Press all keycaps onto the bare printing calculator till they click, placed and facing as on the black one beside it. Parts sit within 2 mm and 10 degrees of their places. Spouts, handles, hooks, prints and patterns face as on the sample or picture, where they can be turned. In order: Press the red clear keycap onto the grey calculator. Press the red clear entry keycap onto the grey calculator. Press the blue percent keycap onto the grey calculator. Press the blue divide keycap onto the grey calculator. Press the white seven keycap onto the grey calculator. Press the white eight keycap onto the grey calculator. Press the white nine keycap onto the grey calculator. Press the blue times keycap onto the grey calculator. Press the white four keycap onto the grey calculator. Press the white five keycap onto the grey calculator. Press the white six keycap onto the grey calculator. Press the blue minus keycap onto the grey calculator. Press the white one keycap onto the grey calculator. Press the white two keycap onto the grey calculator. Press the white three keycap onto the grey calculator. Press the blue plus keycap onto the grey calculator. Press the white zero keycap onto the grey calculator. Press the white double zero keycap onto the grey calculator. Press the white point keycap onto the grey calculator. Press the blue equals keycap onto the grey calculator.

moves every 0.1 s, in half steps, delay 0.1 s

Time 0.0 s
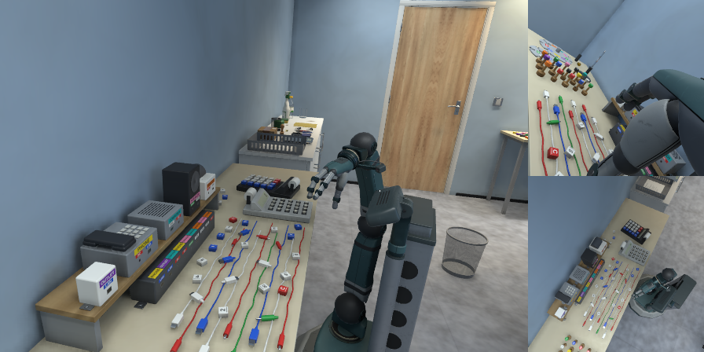C520 R547594459468588464436452440096t515488623i521606624m504606625e606643524

hold
E496511
E488536
E477568
E469591
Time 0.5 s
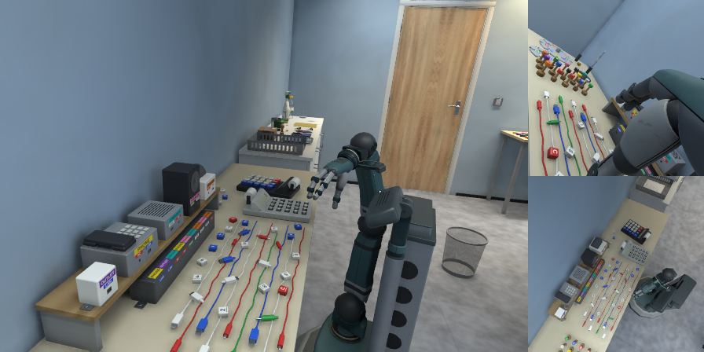C520 R547594459468588464436452440096t515488623i521606624m504606625e606643524

E467596
E473579
hold
hold
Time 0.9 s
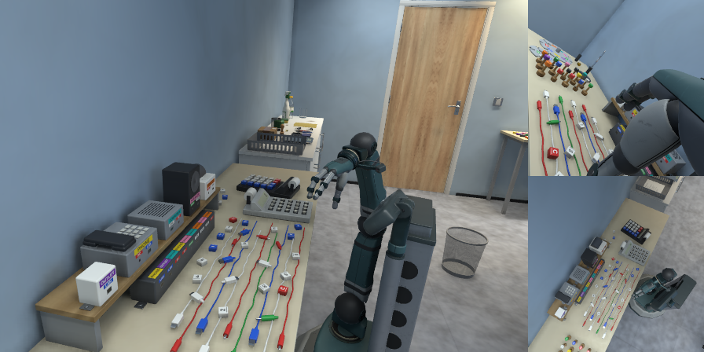C520 R547594459468588464436452440096t515488623i521606624m504606625e606643524

hold
hold
hold
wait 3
R500494500
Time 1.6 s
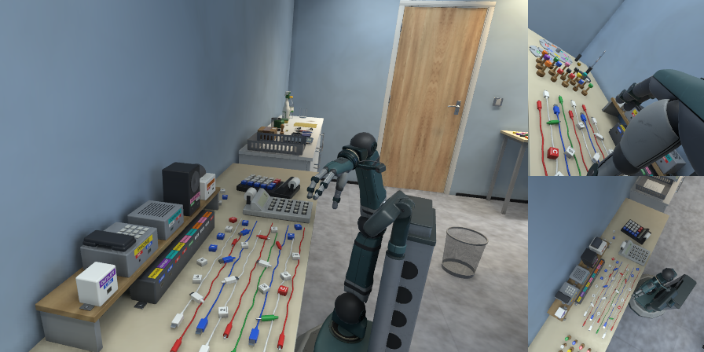C520 R547594459468588464436452440096t515488623i521606624m504606625e606643524

R500488500e500488500
R500482500e503480505
R501476502e505474504
R500470500e501470502
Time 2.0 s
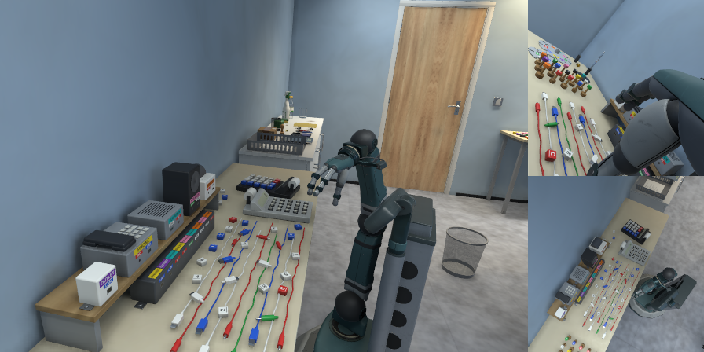C520 R547590459468588464436452440096t515488623i521606624m504606625e606640524

R500462500e500462500
R500456500e499458498
R500452500e494456494
R500448500e487456487
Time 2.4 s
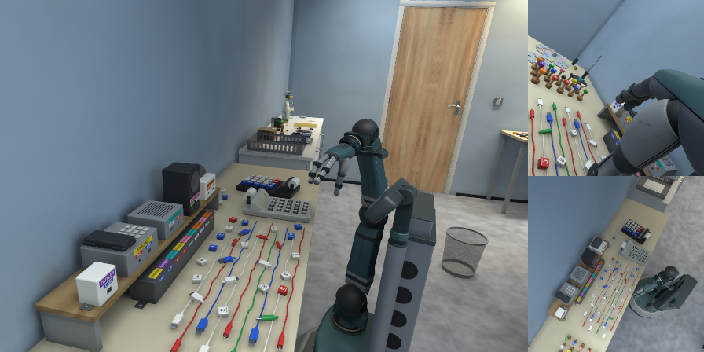C520 R547581459468588464436452440096t515488623i521606624m504606625e605631523

R500454500e492458491
R500460500e500460500
R500460500e502460503
R500460500e502458503
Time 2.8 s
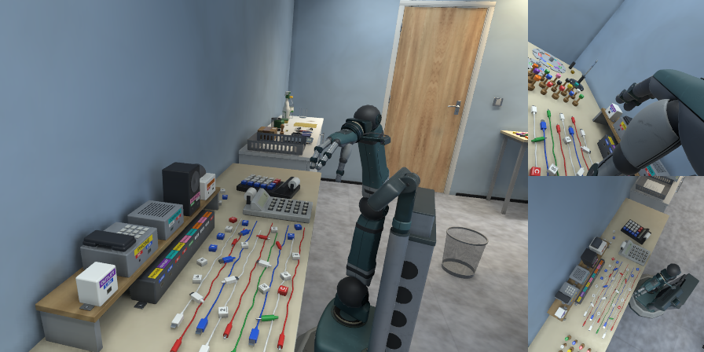C520 R547572459468588464436452440096t515488623i521606624m504606625e604622522

R500458500e501458502
R500458500e500458500
R500456500e499458498
R500458500e501458502
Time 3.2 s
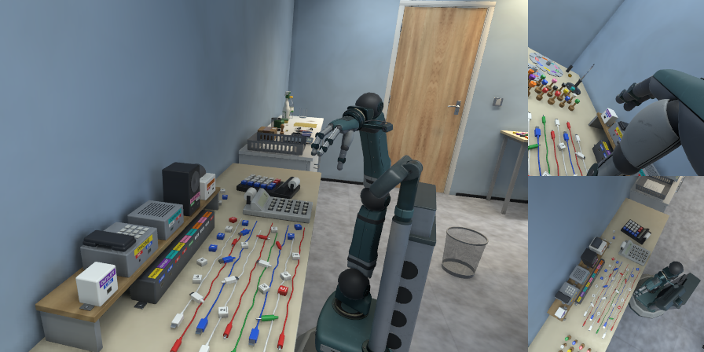C520 R547563459468588464436452440096t515488623i521606624m504606625e604613522

R500458500e501458502
R500460500e501458502
R500456500e499458498
R500456500e500458500
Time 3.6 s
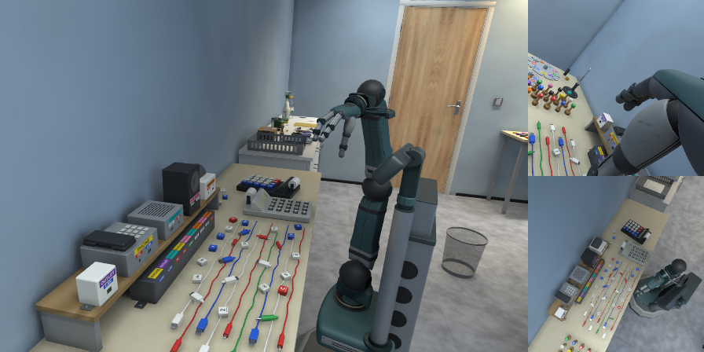C520 R547553459468588464436452440096t515488623i521606624m504606625e604604522

R500460500e502458503
R500458500e500458500
R500456500e499458498
R500458500e501458502
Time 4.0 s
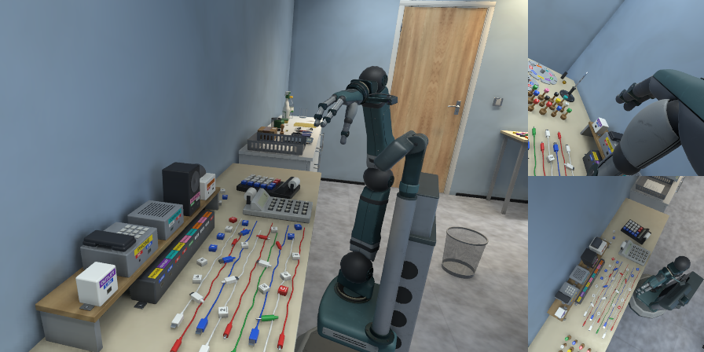C520 R547544459468588464436452440096t515488623i521606624m504606625e604595522

R501460502e504458502
R500456500e499458498
R500456500e500458500
R500456500e500458500
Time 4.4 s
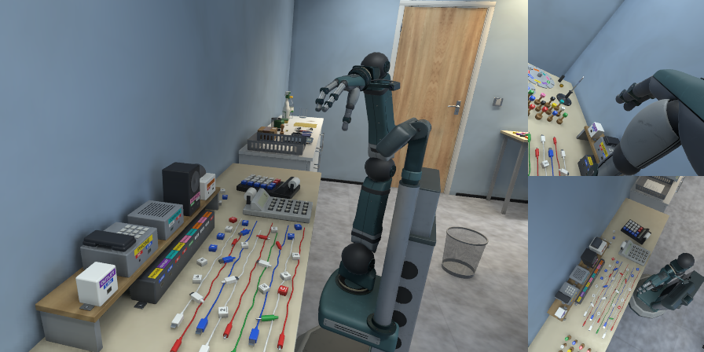C520 R547535459468588464436452440096t515488623i521606624m504606625e604585522

R500458500e501458502
R499458498e500458500
R500460500e501458502
R501458502e500458500
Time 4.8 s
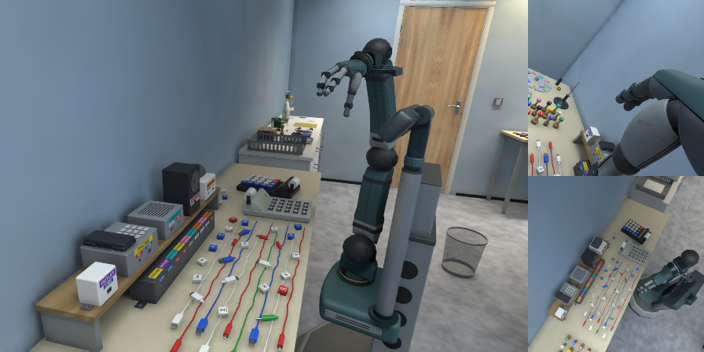C520 R547526459468588464436452440096t515488623i521606624m504606625e604576522

R500456500e499458498
R500456500e500458500
R500460500e502458503
R500460500e504458502
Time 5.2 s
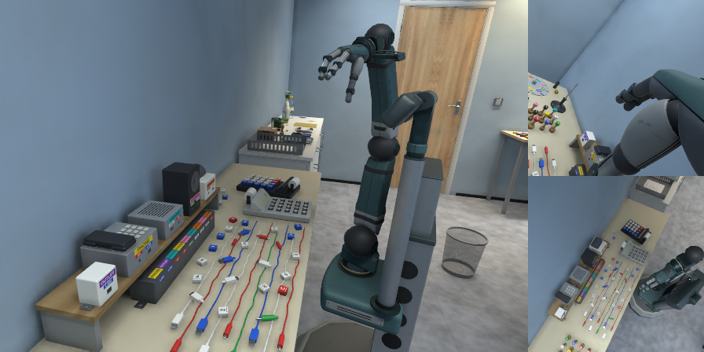C520 R547517459468588464436452440096t515488623i521606624m504606625e604567522

R500458500e501458502
R500458500e501458502
R501456502e500458500
R500456500e500458500
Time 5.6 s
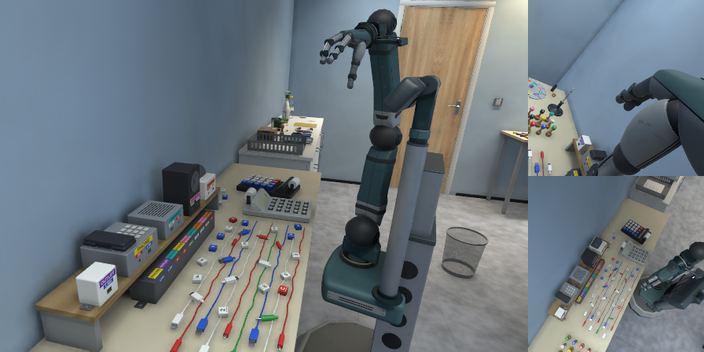C520 R547508459468588464436452440096t515488623i521606624m504606625e604558522

R500458500e501458502
R500460500e501458502
R500460500e502460503
R500466500e508460509
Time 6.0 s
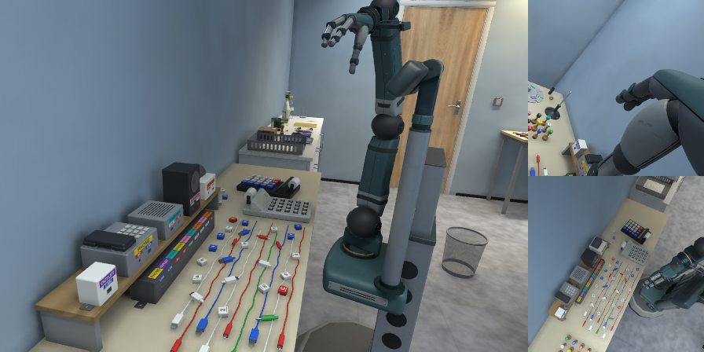C520 R547499459468588464436452440096t515488623i521606624m504606625e604549523

R500472500e513466513
R501480502e507476507
R500486500e501486502
hold
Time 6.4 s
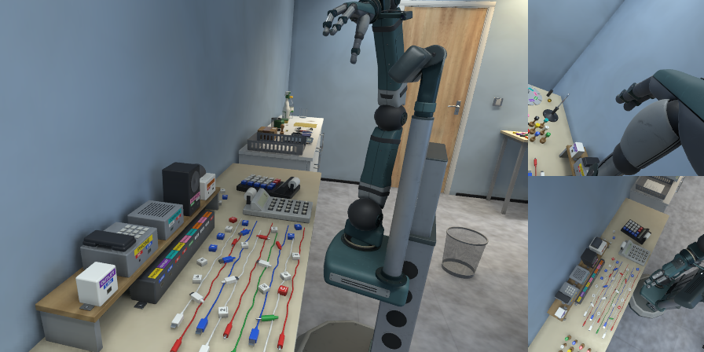C520 R547495459468588464436452440096t515488623i521606624m504606625e606544524

hold
hold
hold
R500498500t505499500i501509496m500507499
Ri502507497
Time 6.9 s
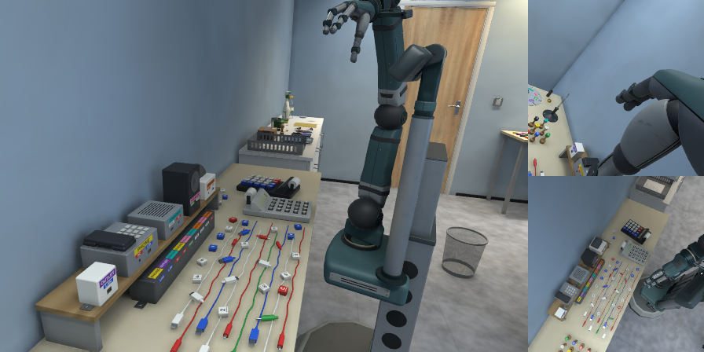C520 R547494459468588464436452440096t516488623i521607624m504608625e606543524

Ri502507497
Ri502507497
hold
Ri501506497
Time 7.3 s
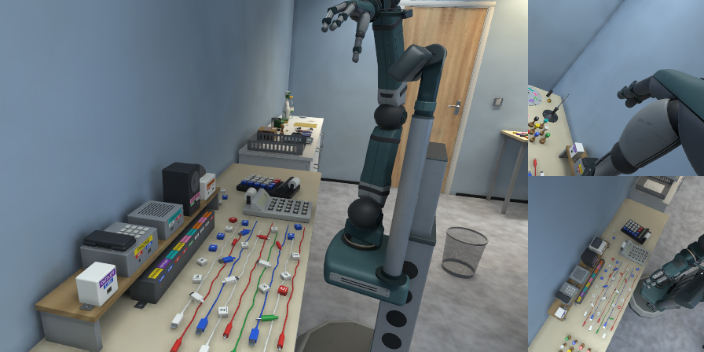C520 R547494459468588464436452440096t520487623i524615620m504613624e606543524

Ri501506496
Ri500506496
Ri500506496
Ri500506496
Ri501506496
Ri501506496
Ri501506496
R500496500i501506496
R500490500i500506496e500490500
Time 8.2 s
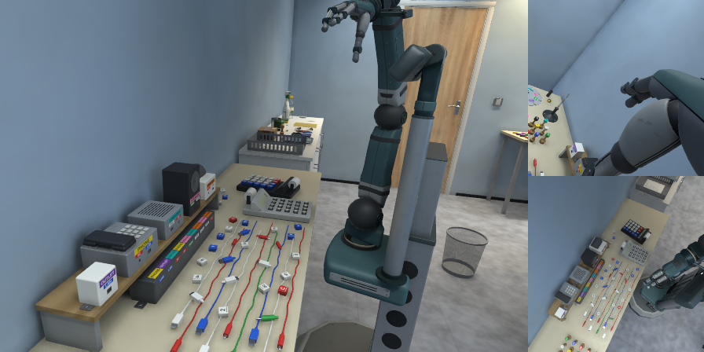C520 R547494459468588464436452440096t520487623i524622616m504613624e605543524

R500482500i500506496e502480503
R501474502i500506496e504474502
R500470500i501506495e501468502
R499464498i501506495e500462500
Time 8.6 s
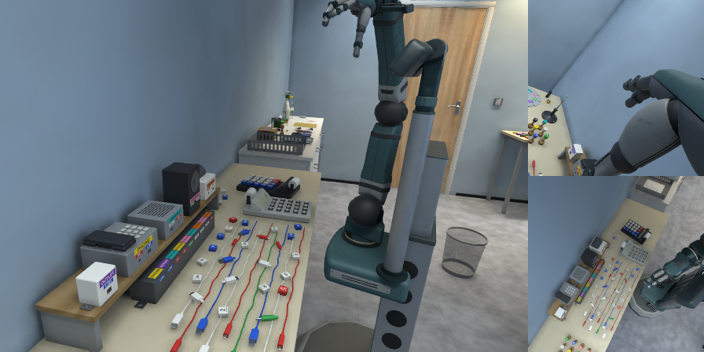C520 R547490459468588464436452440096t520487623i525628612m504613624e606538524

R500456500i501506495e498458497
R501450502e492456491
R500450500i500505495e491456489
R499454498i500505495e494458494
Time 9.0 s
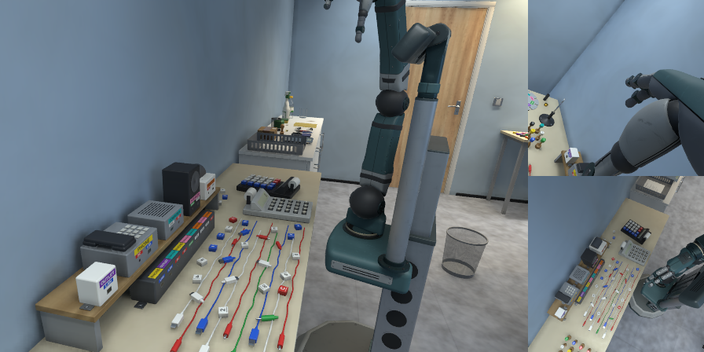C520 R547480459468588464436452440096t520487623i525633608m504613624e604529522

R500458500i500505495e500458500
R501460502e502458503
R501458502i501505495e501458502
R500458500i501505495e500458500
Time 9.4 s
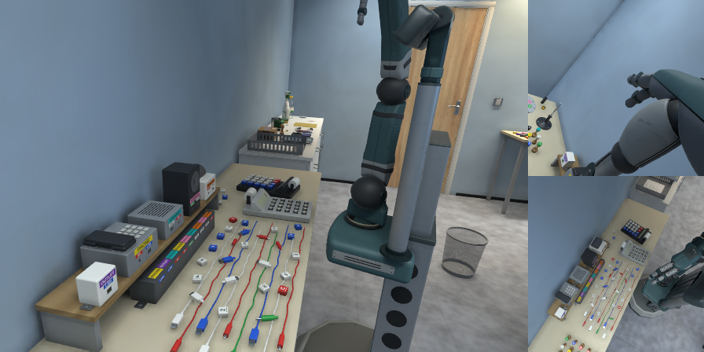C520 R547471459468588464436452440096t520487623i525636605m504613624e604520522

R500458500i501505495e499458498
R500458500e500458500
R500458500e500458500
R500458500e501458502
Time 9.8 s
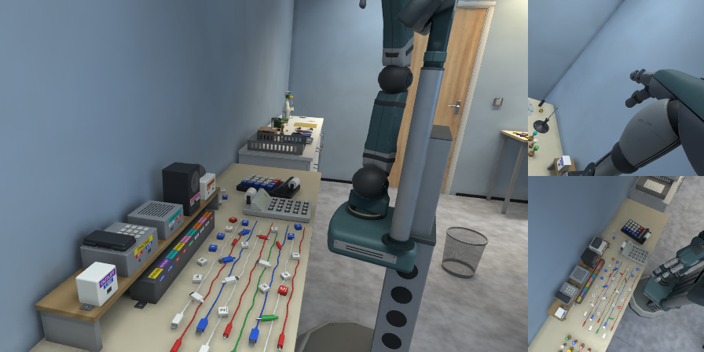C520 R547462459468588464436452440096t520487623i526641600m504613624e604511522

R500456500e500458500
R500458500e501458502
R500460500e502458503
R500458500e500458500
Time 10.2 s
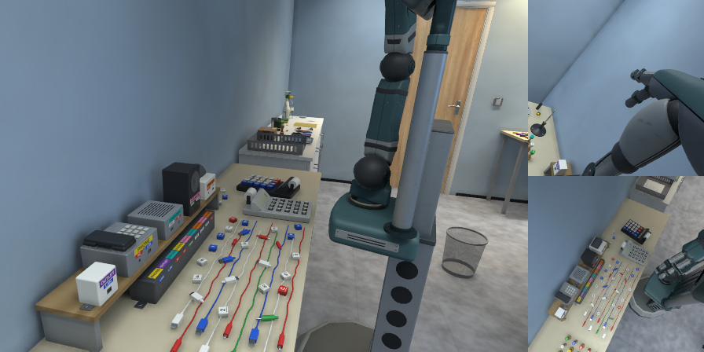C520 R547453459468588464436452440096t520487623i526641600m504613624e604502522

R500456500e499458498
R500458500e501458502
R500456500e500458500
R501458502e501458502
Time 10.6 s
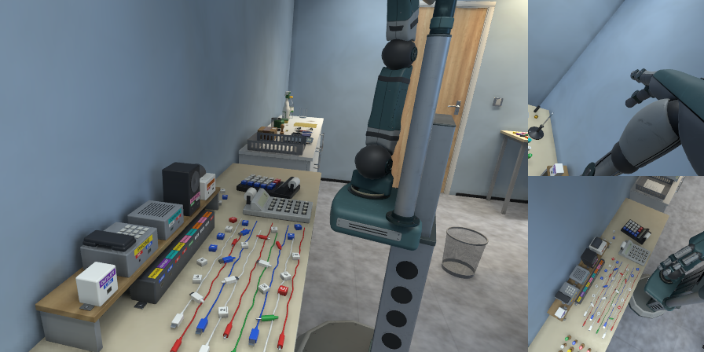C520 R547443459468588464436452440096t520487623i526641600m504613624e604492522

R500458500e499458498
R500458500e500458500
R500458500e500458500
R500460500e502458503
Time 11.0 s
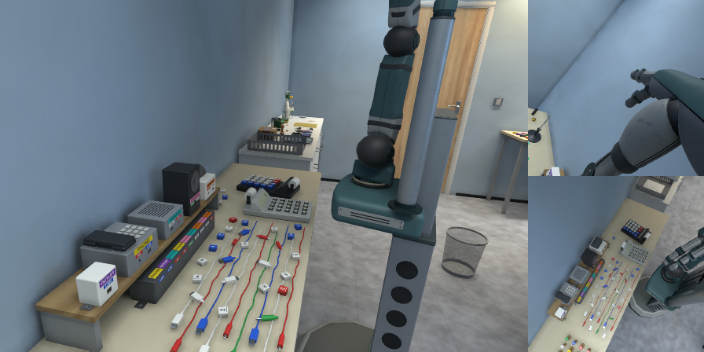C520 R547434459468588464436452440096t520487623i526641600m504613624e604483522

R500460500e501458502
R500458500e500458500
R500458500e500458500
R500456500e499458498
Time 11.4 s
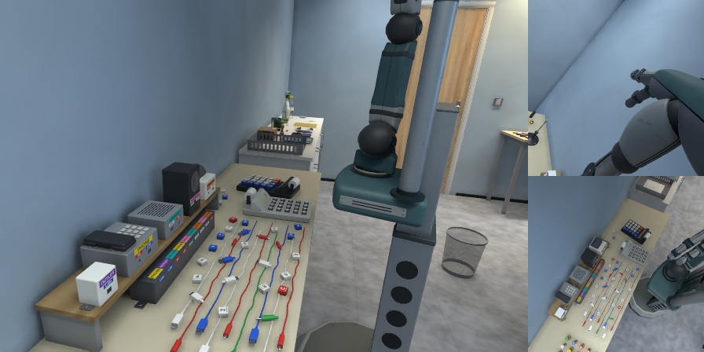C520 R547425459468588464436452440096t520487623i526641600m504613624e604474522

R501456502e499458498
R500460500e502460503
R500460500e502458503
R500456500e500458500
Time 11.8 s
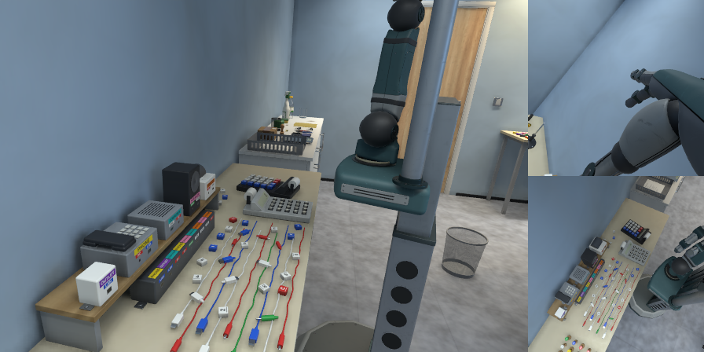C520 R547417459468588464436452440096t520487623i526641600m504613624e604465522

R500456500e500458500
R500460500e502458503
R500464500e508460509
R501470502e513462513
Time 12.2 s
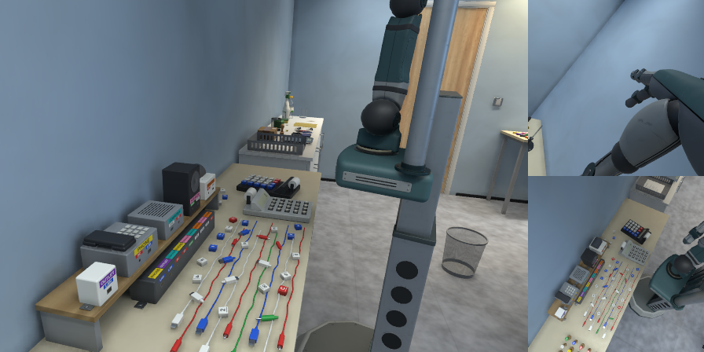C520 R547408459468588464436452440096t520487623i526641600m504613624e605456523

R501478502e508472509
R500484500e501484502
Re499492498
hold
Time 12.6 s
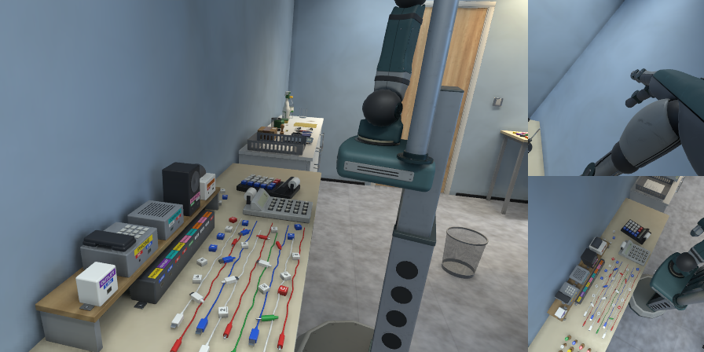C520 R547403459468588464436452440096t520487623i526641600m504613624e606452524

hold
hold
R493502497502500499500
R483510492505502497500
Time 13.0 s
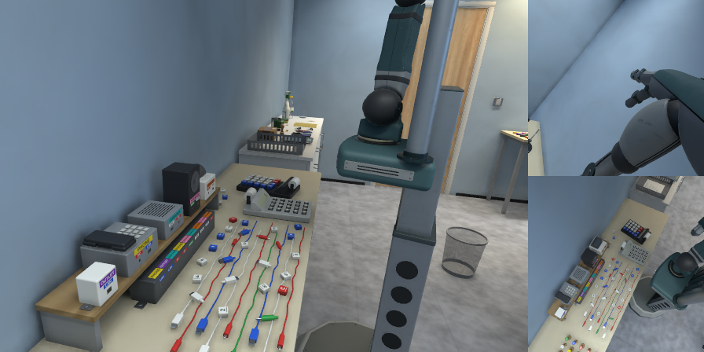C520 R547403459468588464436452440096t520487623i526641600m504613624e606452524

R461528481511506491500
R437548470516508484500
R417572466521510481500
R411590468521510481500
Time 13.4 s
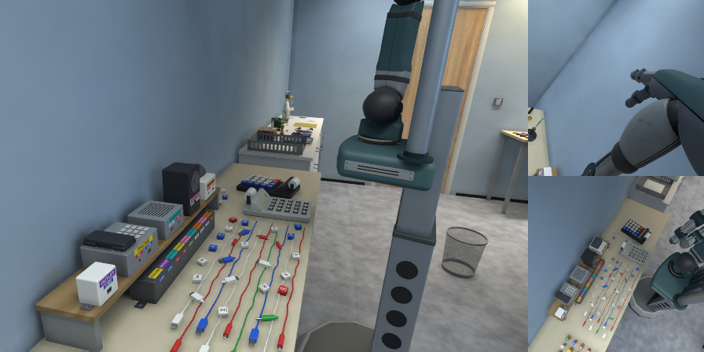C520 R537411455474593474430463439096t520487623i526641600m504613624e600451517

R417602476518510481500
R427608484517510482500
R435616488515508483500
R441620494514506486500
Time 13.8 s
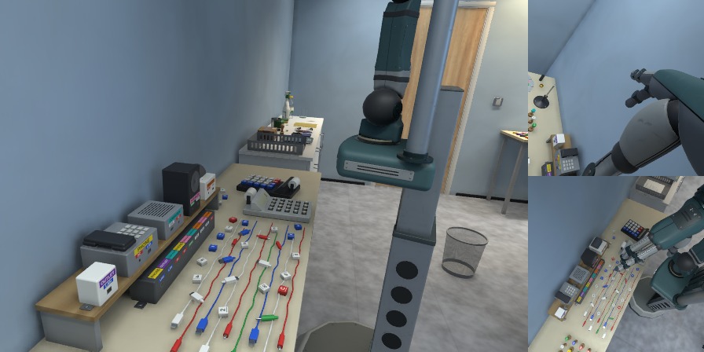C520 R521434450487598488421483441096t520487623i526641600m504613624e598451515

R450622497511506488500
R458624499508506490500
R467628498507504493500
R473628499506502494500
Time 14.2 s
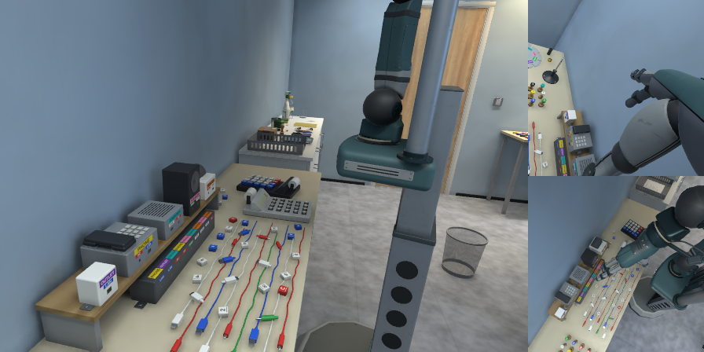C520 R511461449496600496418495443096t520487623i526641600m504613624e600451516

R479630502504502495500
R485632503502502496500
R491632501
R496632501502500499500
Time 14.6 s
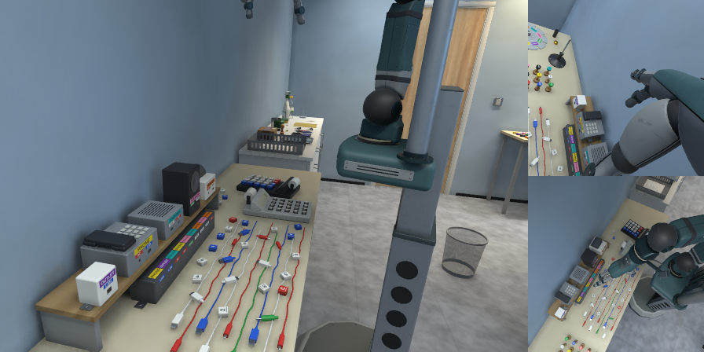C520 R507490449500600499417499444096t520487623i526641600m504613624e602451518

R498632501
R500632500
R500632500
R500632500
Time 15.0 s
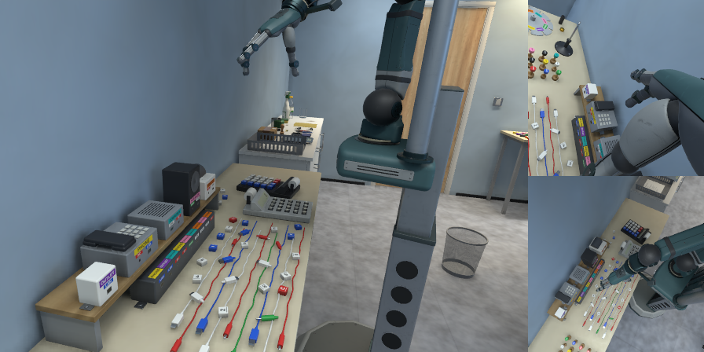C520 R507518449500600500417500444096t520487623i526641600m504613624e600451516

R500634500
R500634500
R500632500
R500632500
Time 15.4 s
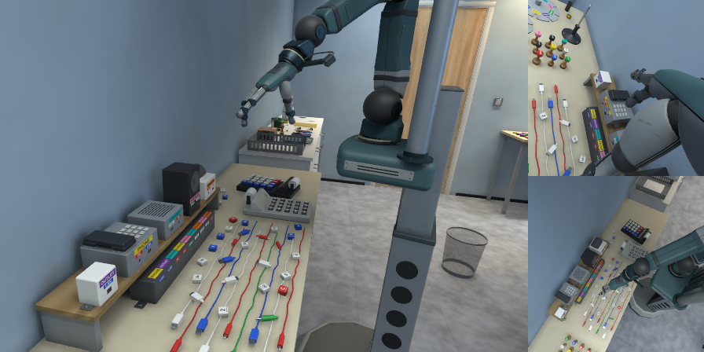C520 R507547449500600500417500444096t520487623i526641600m504613624e590451509

R500632500
R500634500
R500634500
R500632500
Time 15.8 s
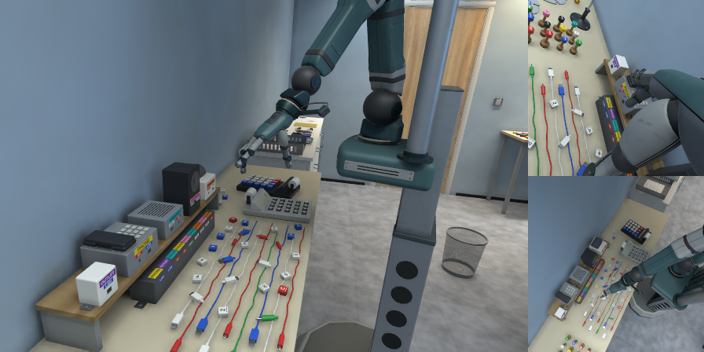C520 R507576449500600500417500444096t520487623i526641600m504613624e571455496

R500632500
R500630500
R498618501
R500598500
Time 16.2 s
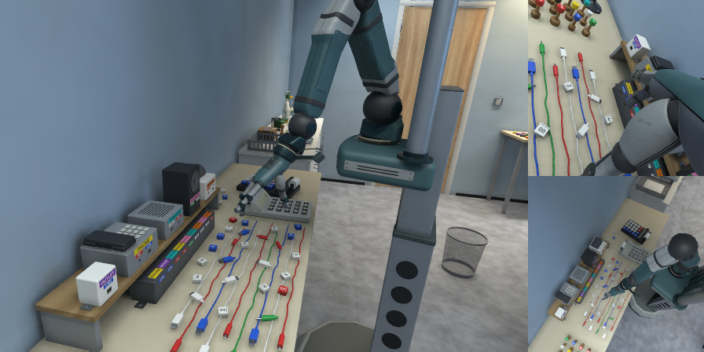C520 R507604449500600500417500444096t520487623i526641600m504613624e549470482

R500564500
R501532502
R501512502
R500502500
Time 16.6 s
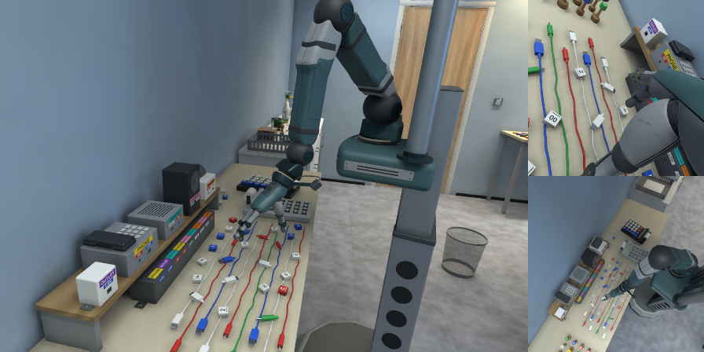C520 R507617449500600500417500444096t520487623i526641600m504613624e542477477

hold
hold
R505496504503496498500
R514492510511490495500
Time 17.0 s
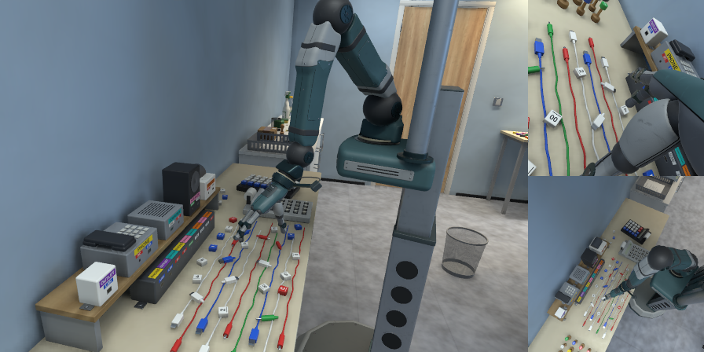C520 R507616449500600501418501443096t520487623i526641600m504613624e543477477

R529486522524478489500
R543484532536466481500
R550498536542456477500
R550518536543448471500
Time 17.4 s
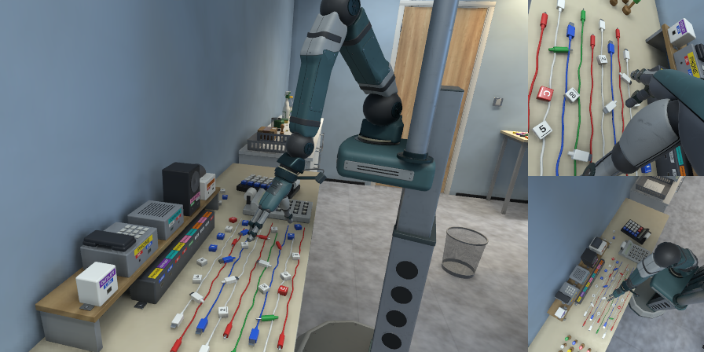C520 R516614456509596525434524429096t520487623i526641600m504613624e547472480

R545542532541444468500
R540558528537446468500
R532566519527456472500
R522562512519468478500
